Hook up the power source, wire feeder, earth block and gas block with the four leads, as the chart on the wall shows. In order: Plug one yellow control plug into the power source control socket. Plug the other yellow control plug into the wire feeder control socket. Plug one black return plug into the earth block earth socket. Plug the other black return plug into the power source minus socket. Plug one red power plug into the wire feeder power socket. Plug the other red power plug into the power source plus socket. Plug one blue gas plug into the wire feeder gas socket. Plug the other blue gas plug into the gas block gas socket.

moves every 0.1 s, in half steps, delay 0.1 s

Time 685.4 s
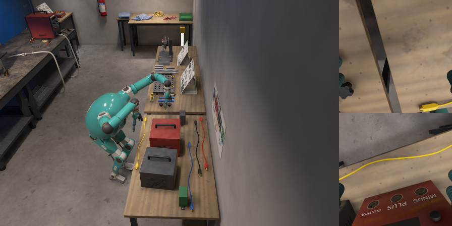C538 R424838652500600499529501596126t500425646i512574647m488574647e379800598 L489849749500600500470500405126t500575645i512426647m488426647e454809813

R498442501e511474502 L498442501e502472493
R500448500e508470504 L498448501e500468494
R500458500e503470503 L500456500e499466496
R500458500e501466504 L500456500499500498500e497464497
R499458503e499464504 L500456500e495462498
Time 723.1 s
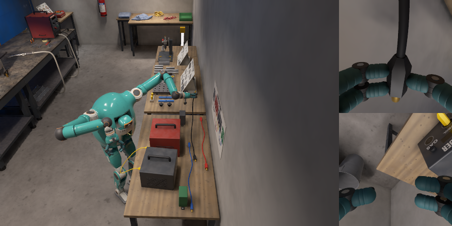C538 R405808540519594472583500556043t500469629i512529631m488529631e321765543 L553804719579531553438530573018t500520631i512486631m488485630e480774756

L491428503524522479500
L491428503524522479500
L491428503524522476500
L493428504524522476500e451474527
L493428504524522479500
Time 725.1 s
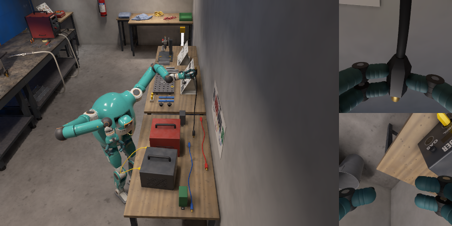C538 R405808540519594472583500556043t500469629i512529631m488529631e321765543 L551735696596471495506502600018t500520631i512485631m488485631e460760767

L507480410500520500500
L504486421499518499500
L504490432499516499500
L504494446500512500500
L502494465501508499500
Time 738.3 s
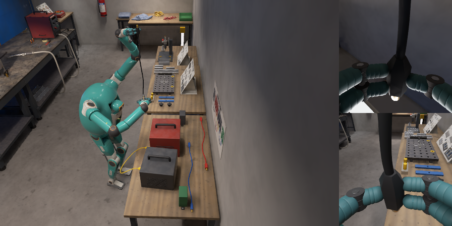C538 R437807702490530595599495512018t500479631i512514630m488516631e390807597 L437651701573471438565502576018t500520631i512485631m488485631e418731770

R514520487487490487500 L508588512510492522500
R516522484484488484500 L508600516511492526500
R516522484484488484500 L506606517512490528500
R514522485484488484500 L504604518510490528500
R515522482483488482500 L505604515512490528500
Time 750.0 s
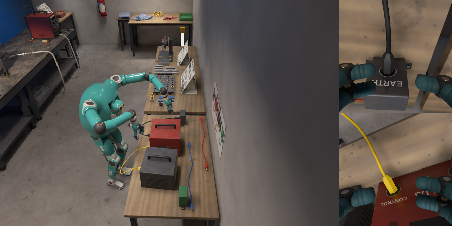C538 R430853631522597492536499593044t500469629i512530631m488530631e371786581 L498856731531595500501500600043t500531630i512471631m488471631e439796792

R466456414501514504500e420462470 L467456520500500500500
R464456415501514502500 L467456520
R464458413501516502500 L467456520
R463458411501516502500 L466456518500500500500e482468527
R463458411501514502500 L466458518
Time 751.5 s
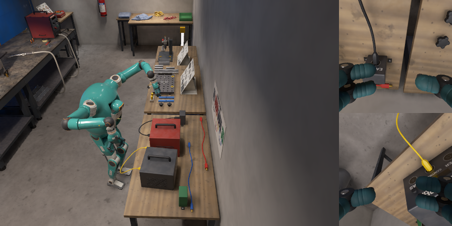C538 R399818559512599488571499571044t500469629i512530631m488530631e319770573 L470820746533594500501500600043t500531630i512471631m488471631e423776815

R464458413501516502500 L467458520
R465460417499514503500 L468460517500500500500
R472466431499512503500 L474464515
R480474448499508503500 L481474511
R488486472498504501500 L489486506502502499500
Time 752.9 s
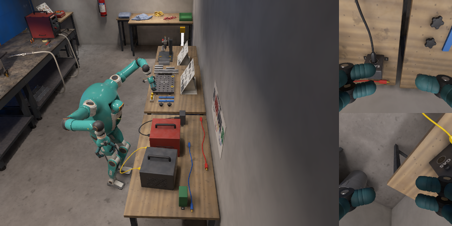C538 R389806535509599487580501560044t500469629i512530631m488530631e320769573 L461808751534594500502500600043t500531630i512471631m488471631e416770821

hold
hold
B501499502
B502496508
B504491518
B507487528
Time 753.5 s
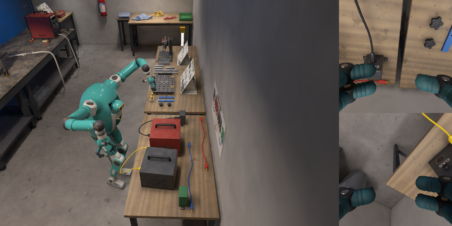C538 R391806535509599487579501561044t500469629i512530631m488530631e321769573 L460808752534594500501500600043t500531630i512471631m488471631e415770821

B510483536
B512479544
B514475552
B516472559
B517470563
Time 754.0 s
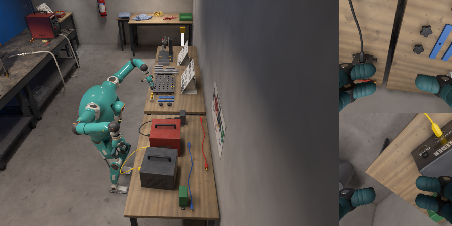C538 R419806534511599489569501572044t500469629i512530631m488530631e345769560 L455808758534594505486500599043t500531630i512471631m488471631e400770819

B519467569
B520466573
B520466574
R502500500 B521465575
B522464577
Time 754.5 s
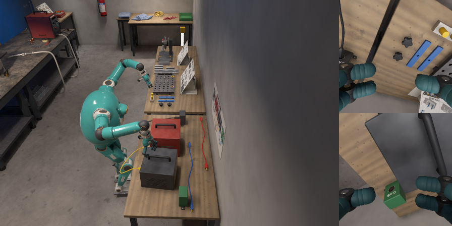C538 R469806540513599492548501588044t500469629i512530631m488530631e390769547 L445808766531594514461500592043t500531630i512471631m488471631e375770812

B521465576
B520466574
B519467570
B518469566
B516472560
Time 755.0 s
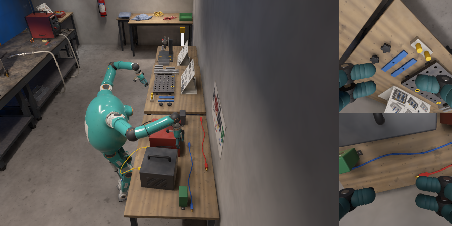C538 R518806562515599496521501598044t500469629i512530631m488530631e441769546 L431808773526594522436500577043t500531630i512471631m488471631e352770796

B514475553
B512478546
L499500502 B510482538
B508486529
B505490521
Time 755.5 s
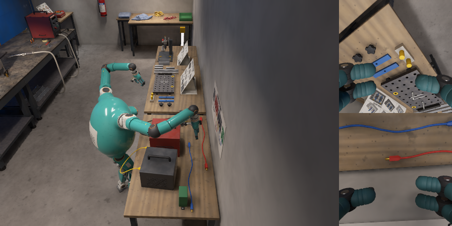C538 R548806585515599499502501600044t500469629i512530631m488530631e474769554 L421808774521594527423500563043t500531630i512471631m488471631e339770782

B503494511
hold
hold
hold
hold
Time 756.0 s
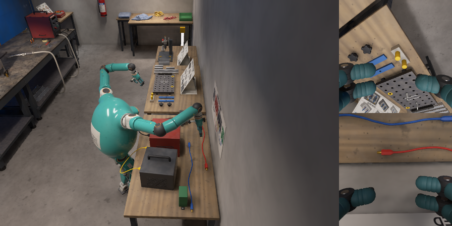C538 R553806590515599500498501600044t500469629i512530631m488530631e481769557 L419808775520594527420500560043t500531630i512471631m488471631e337770779

hold
R511528498503500500500
R521556498505502496500
R528578498508502496500
R532592496508502496500
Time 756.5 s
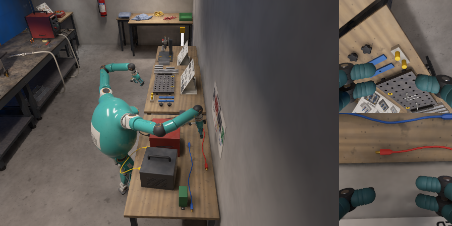C538 R555812590516599501499499600044t500469629i512530631m488530631e481770556 L419808775520594527420500560043t500531630i512471631m488471631e337770779

R535598495508502496500
R535598495509502494500
R534594497510502492500
R535598495509502494500
R534598497509502494500
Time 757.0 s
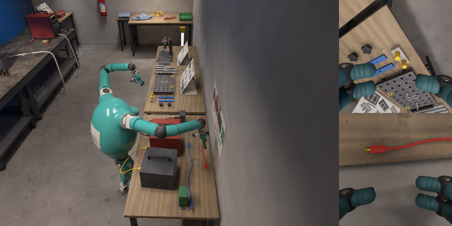C538 R565838590521597509500490600044t500469629i512530631m488530631e484775557 L419808775520594527420500560043t500531630i512471631m488471631e337770779

R531598497509502494500
R525600496507502497500
R520598497504500498500e523536523
R510588500502500497500e519534518
R504568501e512532511
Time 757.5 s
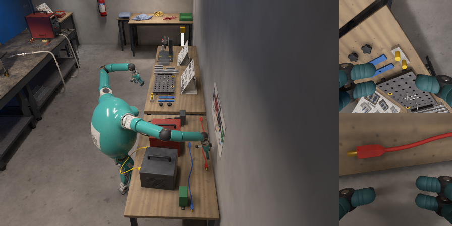C538 R572866589523596516502483599044t500469629i512530631m488530631e491786562 L419808775520594527420500560043t500531630i512471631m488471631e337770779

R501550498e507524507
R500536500
R500518500
hold
hold
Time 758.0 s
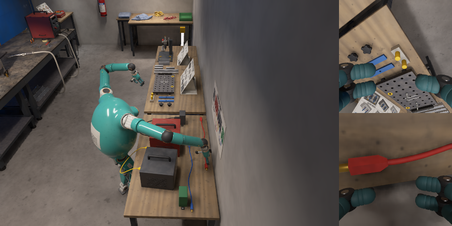C538 R573879589524596516502483599044t500469629i512530631m488530631e493792564 L419808775520594527420500560043t500531630i512471631m488471631e337770779

hold
R505510506
R510520510
R512528511
R511532508
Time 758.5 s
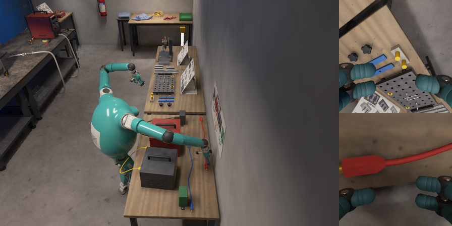C538 R574882590524596516502483598044t500469629i512530631m488530631e494794566 L419808775520594527420500560043t500531630i512471631m488471631e337770779

R507534505
R502528501500502500500
R502520501
R500514500
R490508500
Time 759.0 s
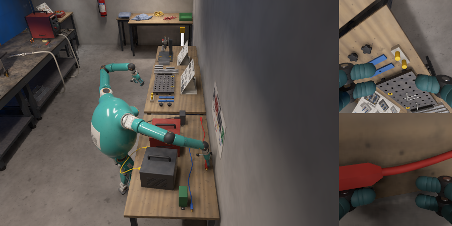C538 R576889591524596516502483598044t500469629i512530631m488530631e496799569 L419808775520594527420500560043t500531630i512471631m488471631e337770779

R478502499
R468500500t500500501
R467500501
R473500500
R482496502t500501500
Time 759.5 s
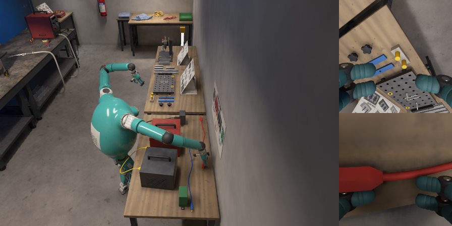C538 R569889591524596516502483598044t500469630i512530631m488530631e493796565 L419808775520594527420500560043t500531630i512471631m488471631e337770779

R490470500500502500500
R496446499500506500500
R498452499499518502500
R497476498498532503500
R497494498496538502500
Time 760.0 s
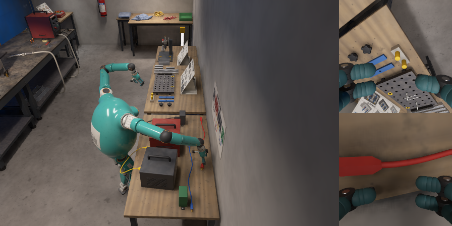C538 R567881591525596513512484598043t500470630i512530631m488530631e491789562 L419808775520594527420500560043t500531630i512471631m488471631e337770779

R496498495496538502500
R495498497496538502500e504492508
R495498497496538502500
R497498498496538502500
R495500497496538502500
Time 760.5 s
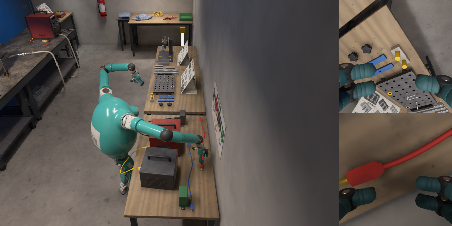C538 R565880590526597499547488588043t500470630i512530631m488530631e491787563 L419808775520594527420500560043t500531630i512471631m488471631e337770779

R497500498496538502500
R495500497496538502500
R495498497496538502500
R495498497496538502500
R497500498495538504500
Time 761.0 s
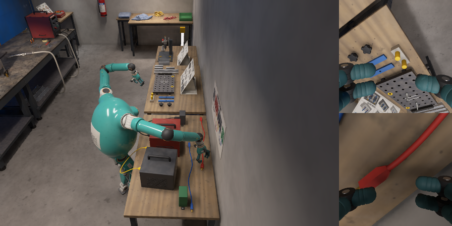C538 R564880588522597487575492566043t500470630i512530631m488530631e493788566 L419808775520594527420500560043t500531630i512471631m488471631e337770779

R498500496495538504500e512504521
R498498496496538502500
R498498496496538502500
R495498497496536502500
R495500497496538502500
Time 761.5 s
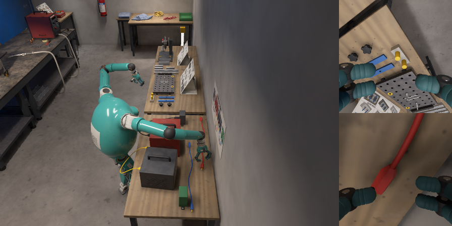C538 R563879587512596477594496535043t500470630i512530631m488530631e496789571 L419808775520594527420500560043t500531630i512471631m488471631e337770779

R496500495496538502500
R498500496496536502500
R498498496496538502500
R497498498496536502500
R498500496496530502500e508502523
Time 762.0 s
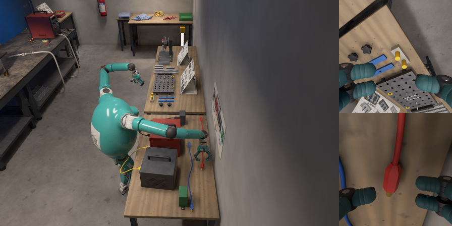C538 R562879586501596471600499500043t500470630i512530631m488530631e499792576 L419808775520594527420500560043t500531630i512471631m488471631e337770779

R498500496499522502500
R498498499499512502500
hold
R500500500500500500500
hold
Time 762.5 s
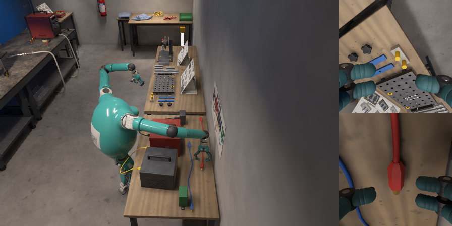C538 R561879585495595469599500486043t500470630i512530631m488530631e500793579 L419808775520594527420500560043t500531630i512471631m488471631e337770779

R501502498
R499514492500502500500
R499526484500504500500
R498536479500504500500
R497542480500504500500
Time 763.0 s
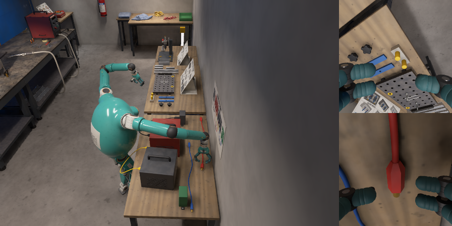C538 R561883583495595470599500484043t500470630i512530631m488530631e500795579 L419808775520594527420500560043t500531630i512471631m488471631e337770779

R499540487
R500532497501502498500
R500516500
R500506500
hold
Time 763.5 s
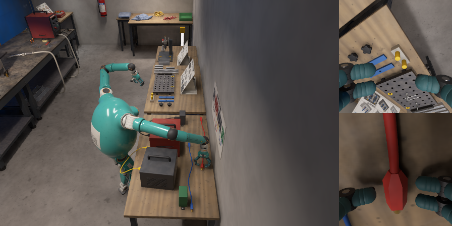C538 R561891581495595470598500481043t500470630i512530631m488530631e501800580 L419808775520594527420500560043t500531630i512471631m488471631e337770779

Rt500504500i500496500m500496500
Rt500505500i500495500m500495500
Ri500495500m500495500
Rt500503500i500495500m500495500
Rt500502500i500495500m500495500
Rt500502500i500495500m500495500
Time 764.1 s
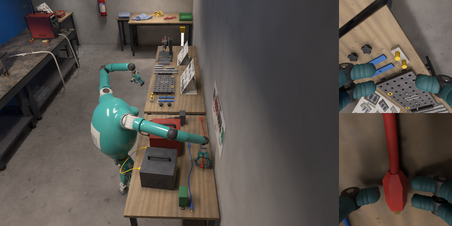C538 R561891581495595470598500482033t500475630i512524631m488525631e501800580 L419808775520594527420500560043t500531630i512471631m488471631e337770779

Rt500503500i500495500m500495500
Rt500503500i500495500m500495500
Rt500504500i500495500m500495500
Rt500504500i500498500m500495500
Rt500499499i500500499m500495500
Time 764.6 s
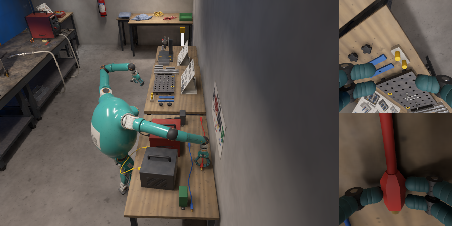C538 R561891581495595470598500482022t500478630i512518631m488517631e501800580 L419808775520594527420500560043t500531630i512471631m488471631e337770779

Rt500503497i500496498m500497498
Rt500512493i500489495m500491495
Rt500520489i500484492m500486491
Rt500522487i500483491m500483490
Rt500523486i500483491m500481489
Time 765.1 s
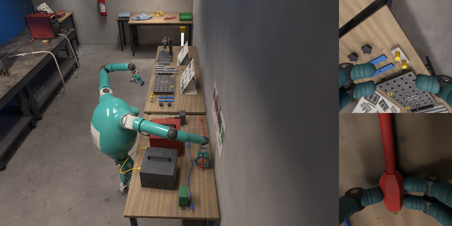C538 R561891581495595470598500482020t500479630i512516630m488516631e501800580 L419808775520594527420500560043t500531630i512471631m488471631e337770779

Rt500523485
hold
hold
R500468503
R500430507498500499500
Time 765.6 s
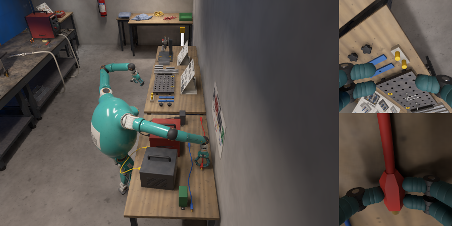C538 R561890581494595470598500482019t500480631i512515630m488516631e501800580 L419808775520594527420500560043t500531630i512471631m488471631e337770779

R500402510497496498500
R499390509491494496500
R500392507484488491500
R498400506478482487500
R498412503475480483500e481450479
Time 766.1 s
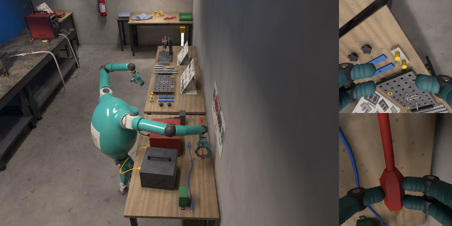C538 R561863583503592462599493489018t500480631i512515631m488515630e497786574 L419808775520594527420500560043t500531630i512471631m488471631e337770779

R497420500474478482500
R496426499471478482500
R496428499471478482500
R497428500471476482500
R497428500473476483500
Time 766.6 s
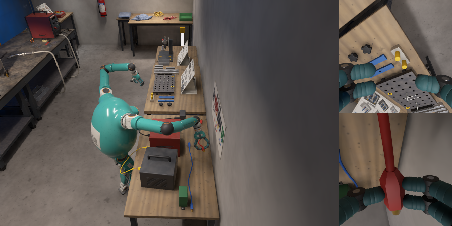C538 R561841582529577443596475515018t500480631i512515631m488515630e492776568 L419808775520594527420500560043t500531630i512471631m488471631e337770779

R497428500473478483500
R497428498472478480500
R497428498472478480500
R496428499471478482500
R498428499471476482500
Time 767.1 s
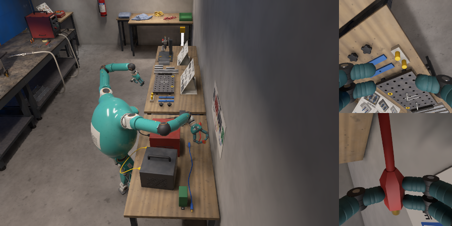C538 R561820582554553435584467543018t500480631i512515631m488515630e487773562 L419808775520594527420500560043t500531630i512471631m488471631e337770779

R498428499472476480500
R497428498472478480500
R498428496471478482500
R498428496473478483500
R498430496474478482500
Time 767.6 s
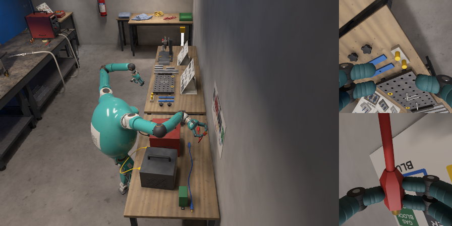C538 R561799582575524439566469569018t500480631i512515631m488515630e481771555 L419808775520594527420500560043t500531630i512471631m488471631e337770779

R498428496472476480500
R499428494472476480500
R499426494472476480500
R499428494472476480500e454502468
R498428496471478482500
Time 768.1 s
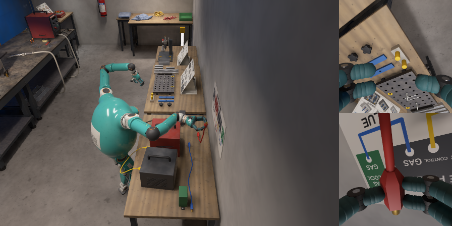C538 R561779581589495455543479588018t500480631i512515631m488515630e470769547 L419808775520594527420500560043t500531630i512471631m488471631e337770779

R499428494472476480500
R501430496472476480500
R499426494474478482500
R501420496484486488500
R500418497
